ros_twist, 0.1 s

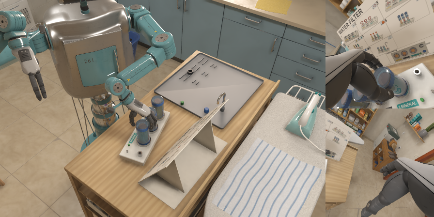R 442 -273 443, 0 0 -100, 100 0 0, 96, tips 15 -12 123, 21 106 124, 4 106 125. L 517 65 145, 1 -1 -100, -56 -83 0, 64, tips 15 -7 124, 24 -86 125, 6 -86 125. Base. Camera 1342 -221 1142, -63 29 -72, 43 90 0

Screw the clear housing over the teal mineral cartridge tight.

right_twist: {linear: {x: 0.000, y: 0.000, z: 0.000}, angular: {x: 0.00, y: 0.00, z: 0.00}}
right_gripper: {position: 0.096}
right_thumb: {thumb_x: 0.000, thumb_y: 0.000, thumb_z: 0.000}
right_index: {index_x: 0.000, index_y: 0.000, index_z: 0.000}
right_middle: {middle_x: 0.000, middle_y: 0.000, middle_z: 0.000}
left_twist: {linear: {x: 0.008, y: 0.000, z: 0.000}, angular: {x: 0.05, y: -0.04, z: 1.92}}
left_gripper: {position: 0.064}
left_thumb: {thumb_x: 0.000, thumb_y: 0.000, thumb_z: 0.000}
left_index: {index_x: 0.000, index_y: 0.000, index_z: 0.000}
left_middle: {middle_x: 0.000, middle_y: 0.000, middle_z: 0.000}
cmd_vel: {linear: {x: 0.000, y: 0.000}, angular: {z: 0.00}}
